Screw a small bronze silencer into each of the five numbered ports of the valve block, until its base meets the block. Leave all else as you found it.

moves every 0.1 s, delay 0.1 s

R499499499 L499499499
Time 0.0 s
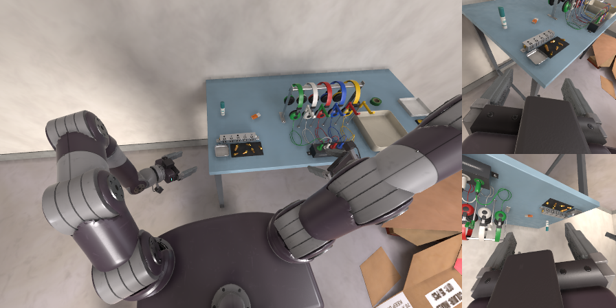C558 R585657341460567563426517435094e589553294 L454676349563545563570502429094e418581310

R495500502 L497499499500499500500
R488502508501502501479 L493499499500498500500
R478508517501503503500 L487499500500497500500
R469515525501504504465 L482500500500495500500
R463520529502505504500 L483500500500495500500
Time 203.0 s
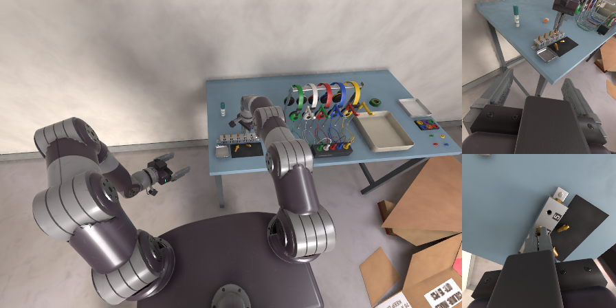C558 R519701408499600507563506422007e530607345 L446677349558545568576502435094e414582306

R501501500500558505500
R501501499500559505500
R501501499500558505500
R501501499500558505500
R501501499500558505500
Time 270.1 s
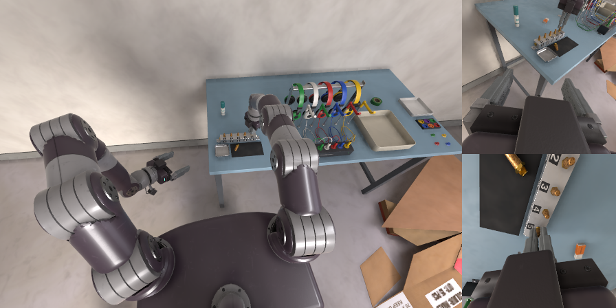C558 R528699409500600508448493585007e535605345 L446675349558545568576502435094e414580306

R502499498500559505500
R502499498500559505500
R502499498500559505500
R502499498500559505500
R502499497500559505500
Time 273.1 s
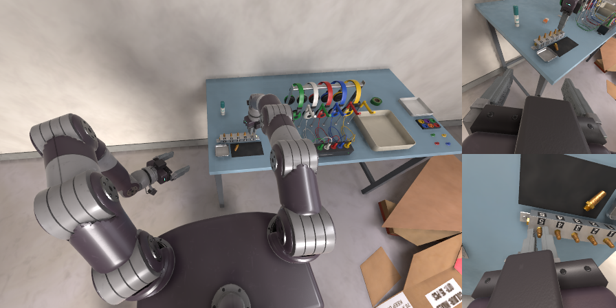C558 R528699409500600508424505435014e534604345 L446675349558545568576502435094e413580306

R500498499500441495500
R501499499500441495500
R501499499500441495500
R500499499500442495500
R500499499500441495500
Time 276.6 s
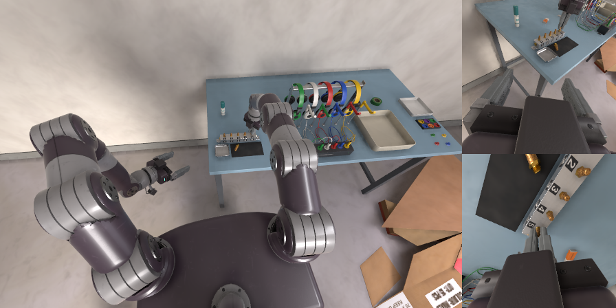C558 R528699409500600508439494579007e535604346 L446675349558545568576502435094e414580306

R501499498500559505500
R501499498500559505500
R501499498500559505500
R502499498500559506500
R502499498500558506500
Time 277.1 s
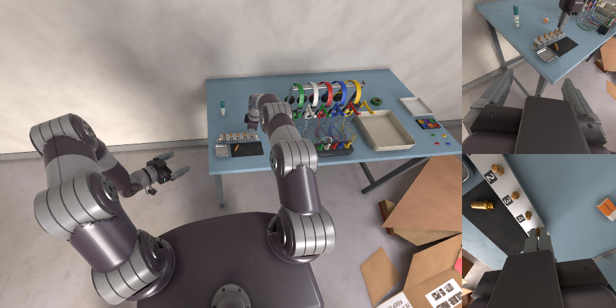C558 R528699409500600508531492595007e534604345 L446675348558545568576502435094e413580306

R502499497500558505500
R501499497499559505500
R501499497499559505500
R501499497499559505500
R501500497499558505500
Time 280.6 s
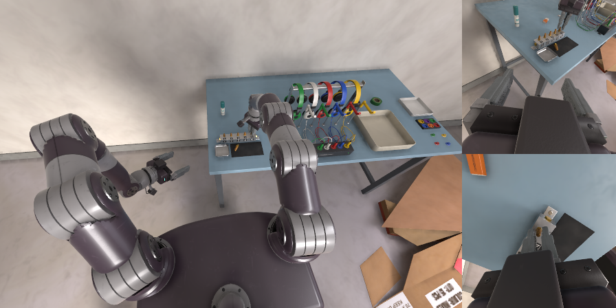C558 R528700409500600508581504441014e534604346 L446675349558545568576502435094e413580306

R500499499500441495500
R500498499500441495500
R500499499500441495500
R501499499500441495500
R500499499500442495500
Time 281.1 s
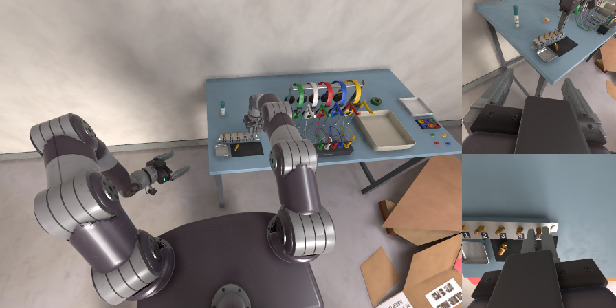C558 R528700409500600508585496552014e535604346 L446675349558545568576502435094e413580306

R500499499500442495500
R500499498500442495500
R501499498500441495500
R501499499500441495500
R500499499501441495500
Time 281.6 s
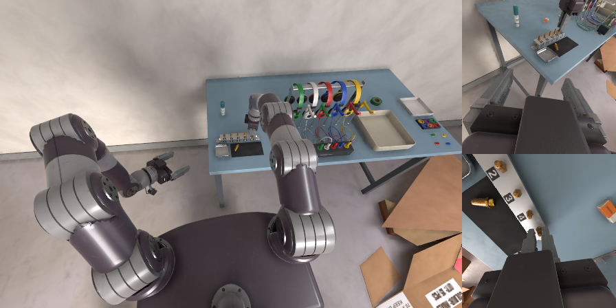C558 R528700409500600507495493600014e535604346 L446675349558545568576502435094e413580306

R500499499501441495500
R500499499500442495500
R500499499500442495500
R500499499500441495500
R501499499500446496500
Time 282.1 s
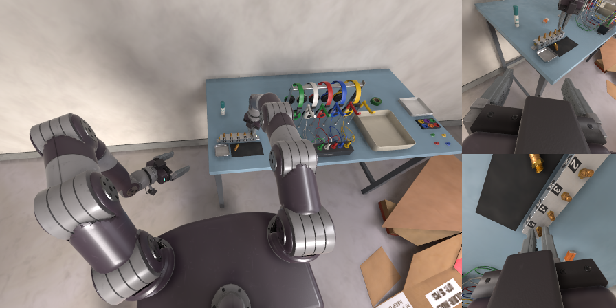C558 R528700409500600508410497544014e534604346 L446675349558545568576502435094e413580306

R501499499500467497500
hold
hold
R500499499500504501486
R500499499500524503500
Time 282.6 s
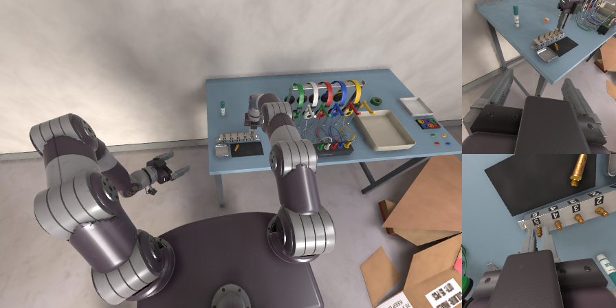C558 R528700409500600507400500505014e534604346 L446675349558545568576502435094e413580306

R500499499501546504500
R501499498500557504500
R501499498500558505500
R501499498500558505500
R501499498500559505500
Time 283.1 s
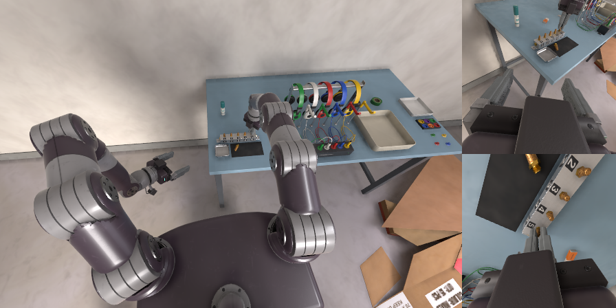C558 R528700409500600508439494579007e535603346 L446675349558545568576502435094e414580306

R501499498500559505500
R501499498500559505500
R501499498500559506500
R502499498500559506500
R502499498499558505500
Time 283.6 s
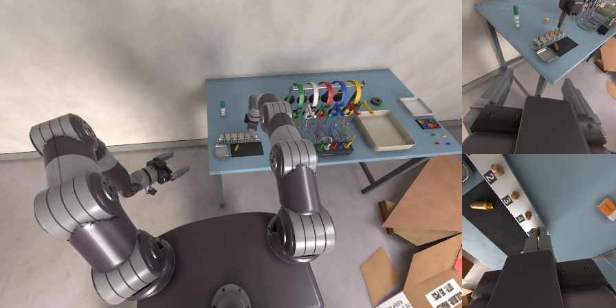C558 R528700409500600509541492591007e535603346 L446675348558545568576502435094e413580306

R501499497499558505500
R501499497500559505500
R501500497500559505500
R501500497499558505500
R501500497499558505500
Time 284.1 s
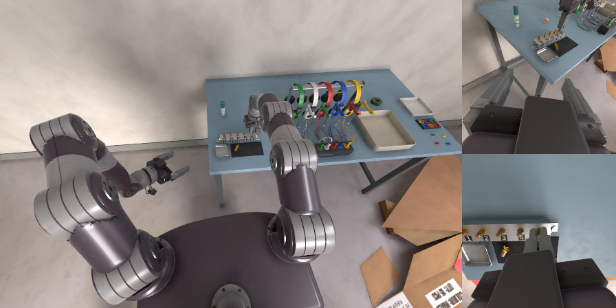C558 R528700409500600509598498518007e534603346 L446675348558545568576502435094e413580306

R501500497499559506500
R501500497500559506500
R501500497500559506500
R501500497500559505500
R500500497499559505500
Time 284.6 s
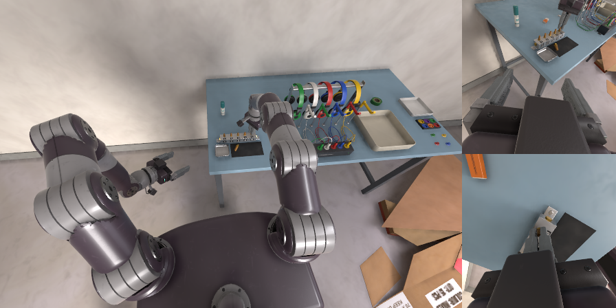C558 R528699409500600508555507417007e535603346 L446675349558545568576502435094e413580306

R500500498500559506500
R500500498500558506500
R500500498500558505500
R501500498500559505500
R501500498500557505500
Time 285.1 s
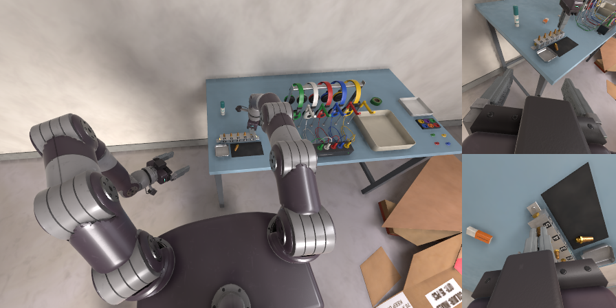C558 R528700409500600507462507408007e534604346 L446675349558545568576502435094e413580306

R501500498500547504500
R501500498500536503500
R501500498500530502500
R501500498500523502510
R501500498500493499507
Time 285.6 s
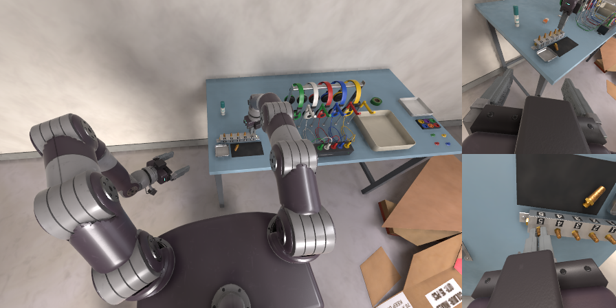C558 R528700409500600508406502467010e535604346 L446675349558545568576502435094e414580306

R500499499500461497500
R500498500500445495500
R500498499500442495500
R500499499500441495500
R500499499500441495500
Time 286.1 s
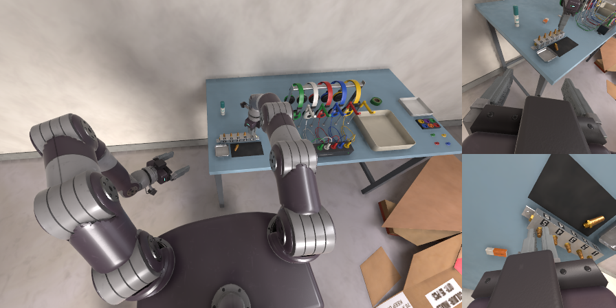C558 R528700409500600508444506417014e534604346 L446675349558545568576502435094e413580306

R500499499500441495500
R500499499500441495500
R501499499500441495500
R501499499500442495500
R501499499500441495500
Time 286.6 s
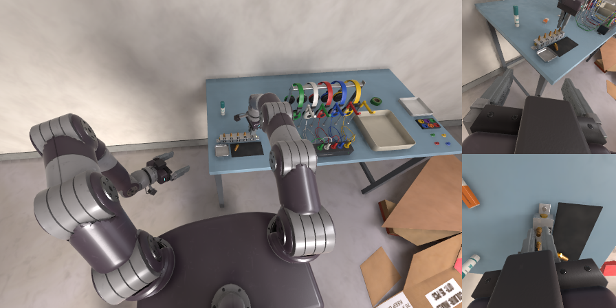C558 R528700409500600508547507412014e534604346 L446675349558545568576502435094e413580306

R500499498500441495500
R500499498500441495500
R500499499500441495500
R500499499500442495500
R501499499500442495500
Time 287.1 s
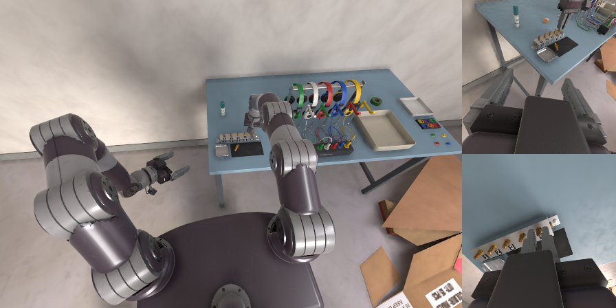C558 R528700409500600508599499510014e534603346 L446675349558545568576502435094e413580306

R501499499500442495500
R500499499500441495500
R500499499500441495500
R500499499500441495500
R500499499500441495500
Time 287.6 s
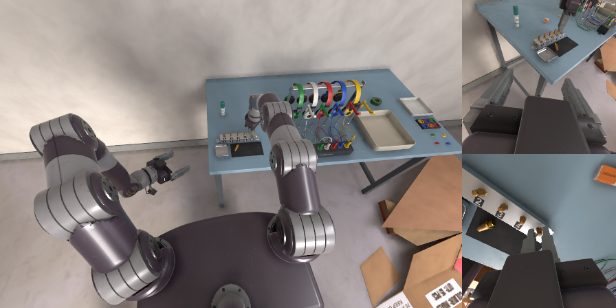C558 R528700409500600508549494587014e535604346 L446675349558545568576502435094e413580306

R500499499501442495500
R501498499501441495500
R501498499500441495500
R500499499500442495500
R500500499500442495500
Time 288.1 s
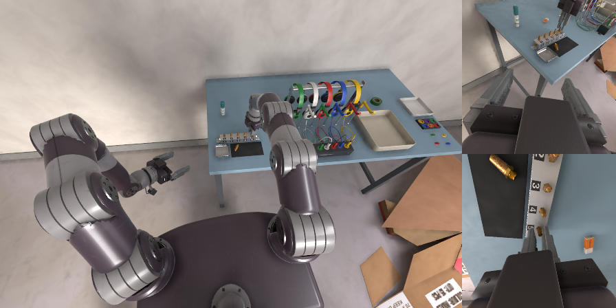C558 R528700409500600508446494584014e535603346 L446675349558545568576502435094e413580306

R500499499501441495500
R500498499501445495500
R501498499500465497500
R501499499500486499500
hold
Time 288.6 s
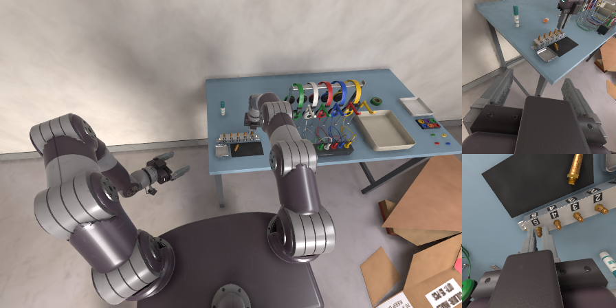C558 R528700409500600508400500505014e535603346 L446675349558545568576502435094e413580306

hold
R500499499500525502486
R500499499500548504500
R501499499500558505500
R501499498500558505500
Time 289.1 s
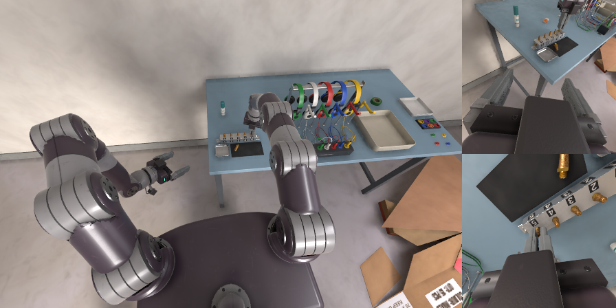C558 R528700409500600508407497537007e535604346 L446675349558545568576502435094e414580306

R501499498500559505500
R501499498500559505500
R501499498500559505500
R502499498500559505500
R502499498500559505500
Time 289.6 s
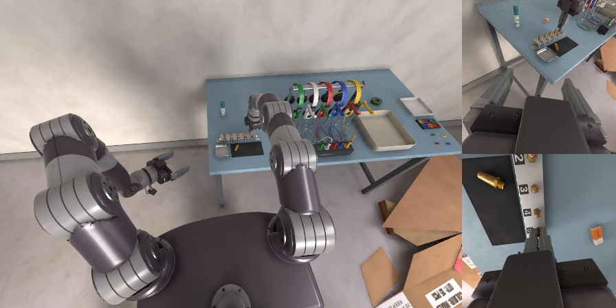C558 R528700409500600508499492600007e534603346 L446675348558545568576502435094e414580306

R502499498500559505500
R502500498500559505500
R502500497500559505500
R501500497500558505500
R501500497499558505500
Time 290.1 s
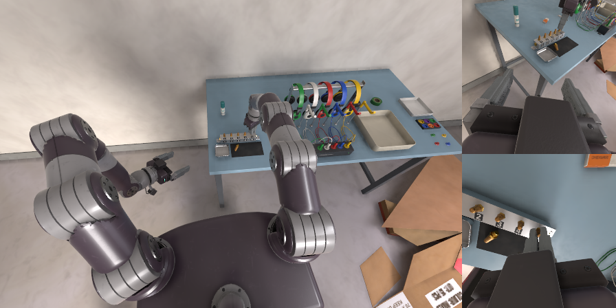C558 R528700409500600508582495558007e535603346 L446675349558545568576502435094e414580306

R501500497499559505500
R501500497500559505500
R501500497500559505500
R501500497500559506500
R501500497500558506500
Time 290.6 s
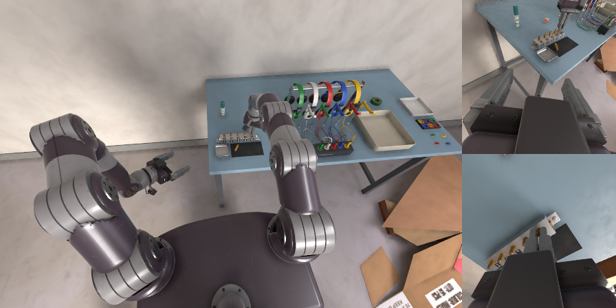C558 R528700409501600508590503456007e534603346 L446675349558545568576502435094e413580306

R501500497500558506500
R500500497500559506500
R500500497500559506500
R500500498500559506500
R500500498500559505500
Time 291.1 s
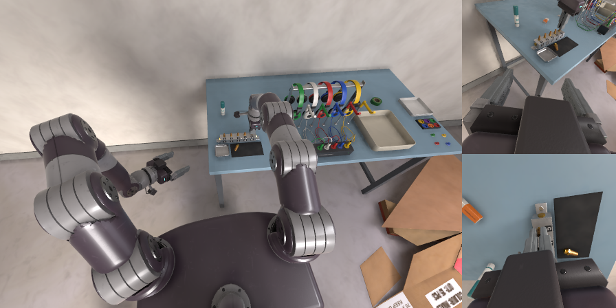C558 R528700409500600508504508400007e534603346 L446675349558545568576502435094e413580306

R500500498500558505500
R500500498500556505500
R500500498500547504500
R501500498500537503500
R501500498500532503500
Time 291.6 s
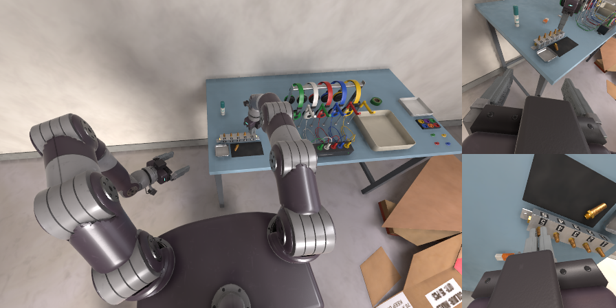C558 R528700409500600508418505443007e534604346 L446675349558545568576502435094e413580306

R501500498500520502510
R501500498500488499507
R501500498500457496500
R500498500500443495500
R500498500500441495500
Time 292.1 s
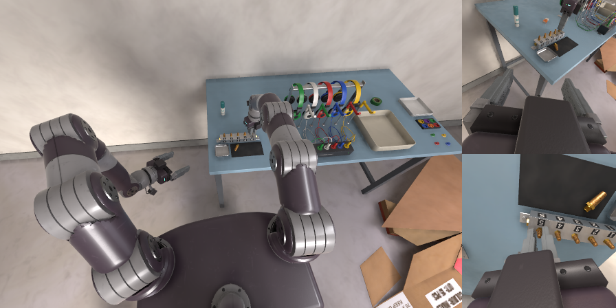C558 R528700408500600508424505435014e534603346 L446675349558545568576502435094e413580306

R500499499500441495500
R500499499500441495500
R500499499500441495500
R500499499500442495500
R501499499500442495500
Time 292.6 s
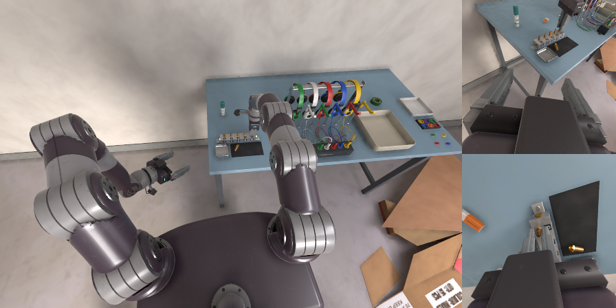C558 R528700409500600508511508401014e534604346 L446675349558545568576502435094e413580306

R501499499500442495500
R501499499500441495500
R500499499500441495500
R500499499500442495500
R500499498500442495500
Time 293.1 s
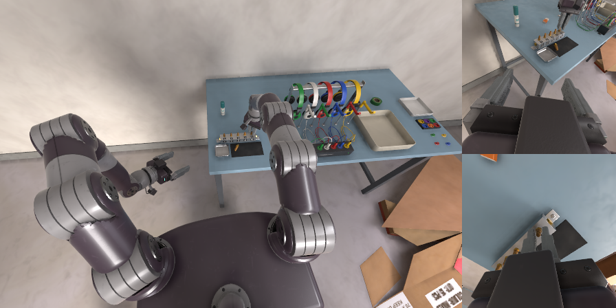C558 R528700409500600508596502471014e534604346 L446675349558545568576502435094e413580306

R500499498500441495500
R500498499500441495500
R500499499500441495500
R501499499500441495500
R501499499500441495500
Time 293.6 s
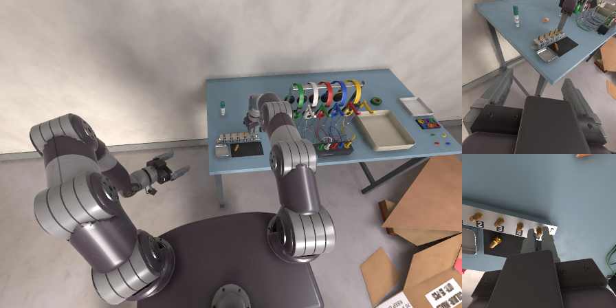C558 R528700409500600508578495562014e534603346 L446675349558545568576502435094e413580306

R500499499500442495500
R500499499500442495500
R500499499501441495500
R501499499501441495500
R501499499500441495500
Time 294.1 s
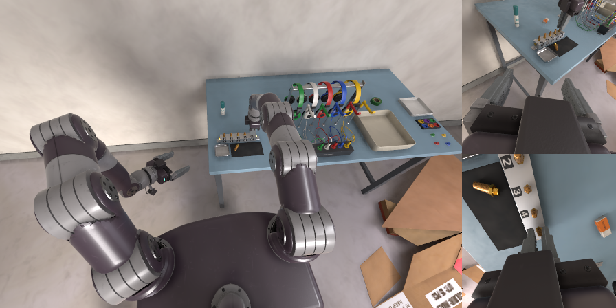C558 R528700409500600508472492596014e535603346 L446675349558545568576502435094e413580306

R500499499500441495500e500510496 Le500500502
R500499499500442495500
R500499498501442495500
R500498499501448496500
R500499499500470498500
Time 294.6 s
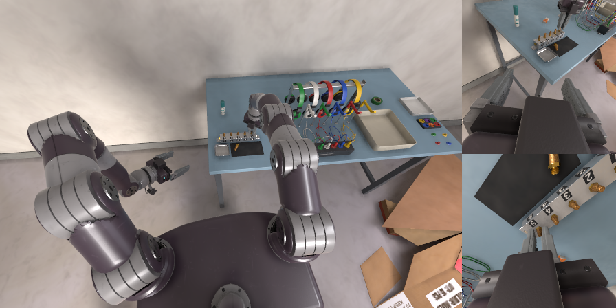C558 R528699409500600508405498531014e535604345 L446674349558545568576502435094e413579307

R501499499500490499500
R501499499
hold
R500499499500508501486
R500499499500529503500
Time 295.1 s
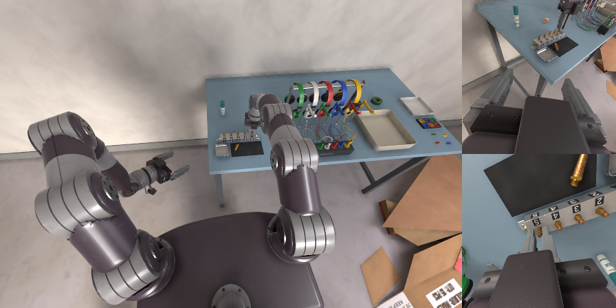C558 R528699409500600508400499506011e535604345 L446674349558545568576502435094e413579307

R501499499500550504500
R501499499500560505500
R501499499500561505500
R501499498500561505500
R502499498500561505500
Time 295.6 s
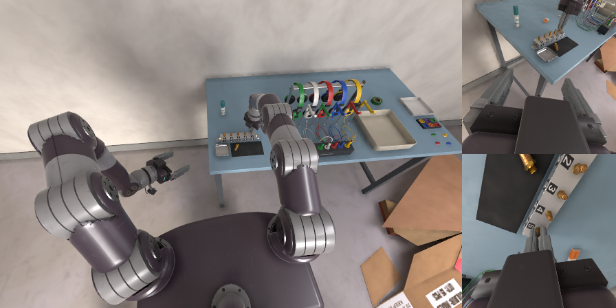C558 R528699409500600508445493584007e535604345 L446674349558545568576502435094e413579307

R502499498500560506500
R502500498500561506500
R502500498500561505500
R502500498499561505500
R502500497499561505500
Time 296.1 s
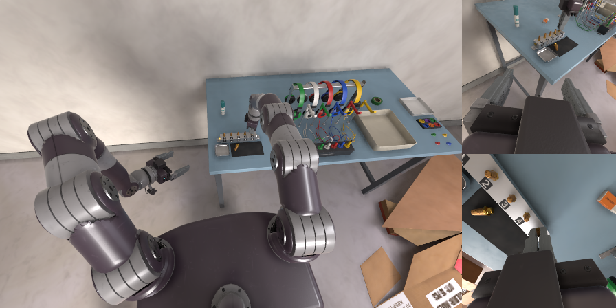C558 R528699409500600508541492591007e535604345 L446674349558545568576502435094e413579307

R502500497499561505500
R501500497500561505500
R501500497500560505500
R501500497499560506500
R501500497499561506500
